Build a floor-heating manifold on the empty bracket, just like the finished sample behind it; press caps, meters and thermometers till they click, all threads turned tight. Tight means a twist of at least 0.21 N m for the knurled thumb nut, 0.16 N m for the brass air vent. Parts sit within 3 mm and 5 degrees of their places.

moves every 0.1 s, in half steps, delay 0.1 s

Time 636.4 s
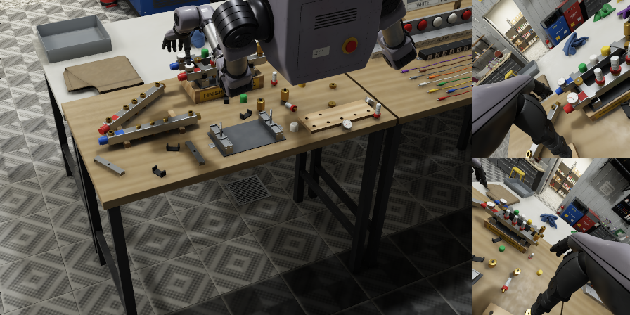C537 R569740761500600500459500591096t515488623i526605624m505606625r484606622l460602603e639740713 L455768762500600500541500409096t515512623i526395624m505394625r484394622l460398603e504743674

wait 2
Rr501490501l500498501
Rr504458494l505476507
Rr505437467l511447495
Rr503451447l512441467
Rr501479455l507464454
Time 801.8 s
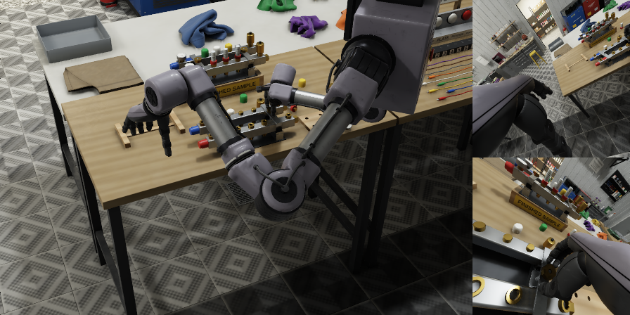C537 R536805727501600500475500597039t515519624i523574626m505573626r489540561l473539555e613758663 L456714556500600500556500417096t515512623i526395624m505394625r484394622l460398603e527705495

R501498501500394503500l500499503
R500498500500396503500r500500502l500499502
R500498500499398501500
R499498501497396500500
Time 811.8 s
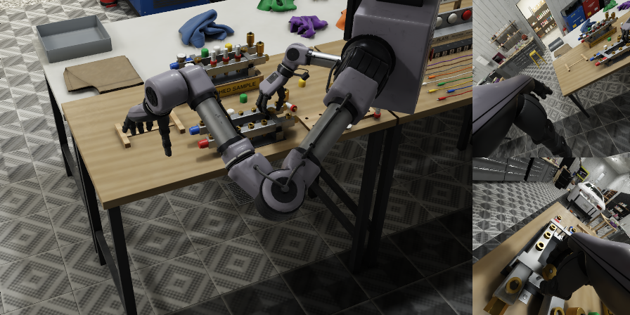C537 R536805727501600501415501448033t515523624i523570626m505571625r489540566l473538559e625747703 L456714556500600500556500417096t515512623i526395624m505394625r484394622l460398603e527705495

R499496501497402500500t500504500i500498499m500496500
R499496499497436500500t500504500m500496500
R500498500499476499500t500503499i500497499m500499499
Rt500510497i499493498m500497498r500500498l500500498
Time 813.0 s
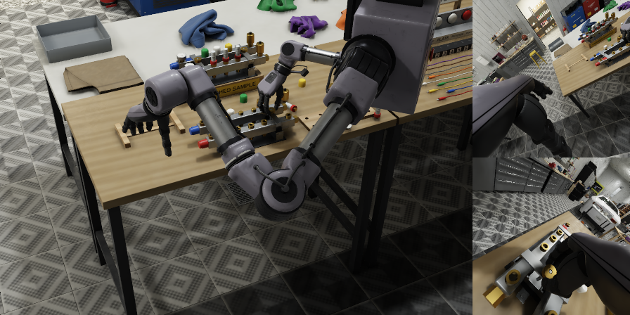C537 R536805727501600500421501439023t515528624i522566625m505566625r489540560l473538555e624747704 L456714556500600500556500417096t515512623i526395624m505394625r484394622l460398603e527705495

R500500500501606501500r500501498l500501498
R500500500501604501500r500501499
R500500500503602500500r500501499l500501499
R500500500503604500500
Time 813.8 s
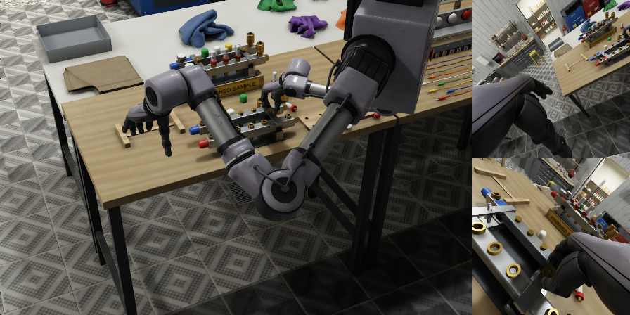C537 R535805727499600498442501582022t516528624i522565625m505565624r488542556l472540551e622758669 L456714556500600500556500417096t515512623i526395624m505394625r484394622l460398603e527705495

R500500500503602497500
R499500501501602499500
R499500501500606497500
R501500501500604497500t501514496i499492498m500496499r500501500
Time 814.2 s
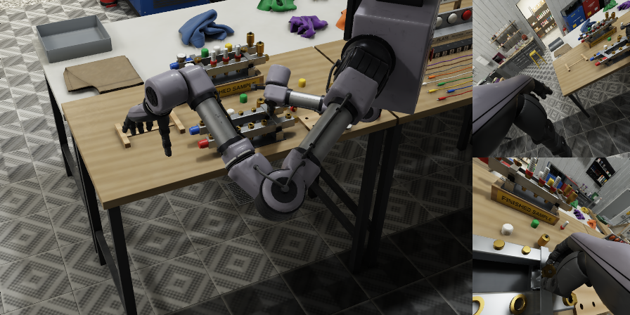C537 R535805727498600499513501599022t516528624i522565625m505565624r488542556l472540551e604758662 L456714556500600500556500417096t515512623i526395624m505394625r484394622l460398603e527705495

R501500501500604497500t501505499i500498500m500499500r500501500
R500498500500592497500t501500500i500501500m500501500r500499500
R500498500500520497500t501500500r500499500
R500500500499444499500t501500500i500501500
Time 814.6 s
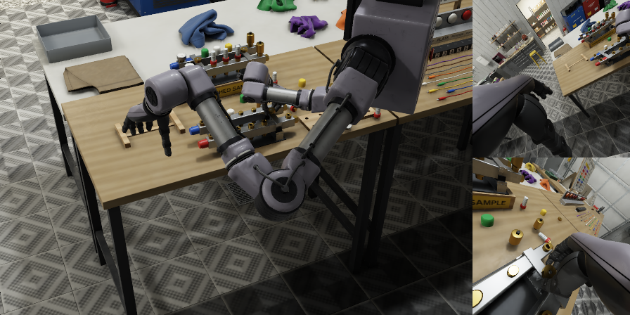C537 R535805727499600501575501566025t515526624i522566626m505566625r488543556l472540551e587754669 L456714556500600500556500417096t515512623i526395624m505394625r484394622l460398603e527705495

R503504497499404499500t500499500i500501500m500500499
R501500499501396499500t500497500i500503500m500503500
R500500500501396499500t499494500i501506500m500506501r500499503l500499502
R501500499500396500500r500499505l500499504
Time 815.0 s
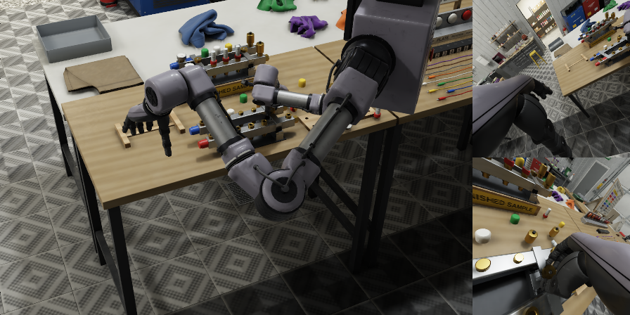C537 R535805727500600500531500595028t516525624i522568625m505567624r488542556l472540551e599757663 L456714556500600500556500417096t515512623i526395624m505394625r484394622l460398603e527705495

R501500499499394501500t499498500r500498506l500499505
R501498499500396503500r500499506l500499505
R500498500501398501500l500499504
R500500500500396500500r500500503
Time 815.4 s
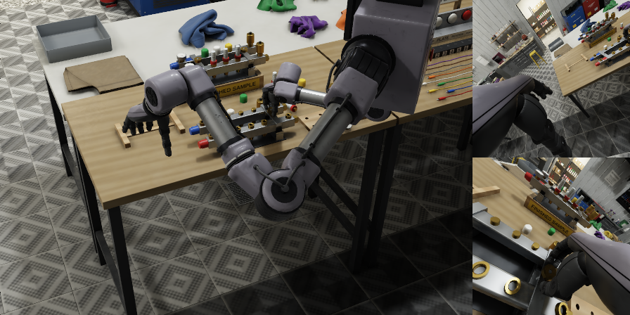C537 R535805727500600499457501590037t515521624i523573625m505572625r489540563l473538557e617758665 L456714556500600500556500417096t515512623i526395624m505394625r484394622l460398603e527705495

R500500500499394501500
R501498501499396501500
R501498501499394501500
R500498500499396501500
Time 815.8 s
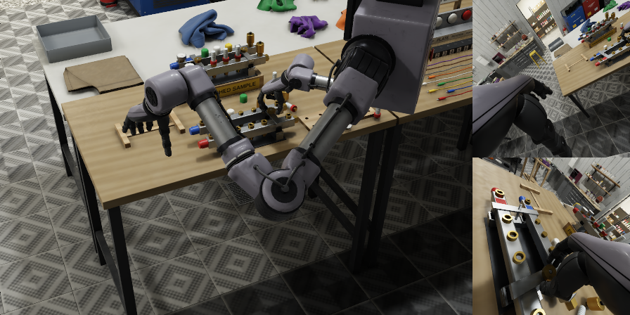C537 R535805727501600500411501546037t515521624i523573625m505572625r489540566l473537559e630755681 L456714556500600500556500417096t515512623i526395624m505394625r484394622l460398603e527705495

R500498500497396500500
R500498500497396500500t500502500i500498500m500499500
R501498501497394500500t500505500i499495500m500495500
R501498501497396500500t500505500i499495500
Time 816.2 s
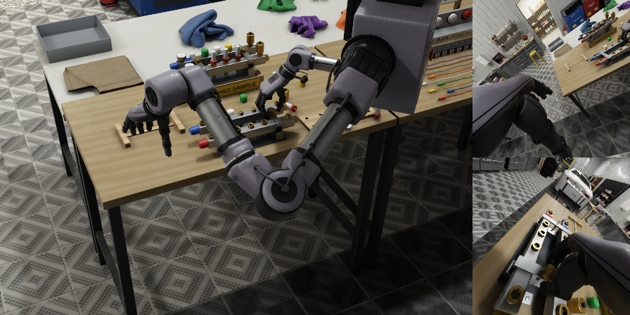C537 R536805727501600501404501473037t515521624i523573625m505572625r489540566l473537559e628748700 L456714556500600500556500417096t515512623i526395624m505394625r484394622l460398603e527705495

R499498501497396500500t500505500i499494500m500495500
R497498500497402500500t500504500i500495500m500495500
R499498499496436499500t501500500i500499500m500499500
Rt501508498i500496499m500498499r500500499
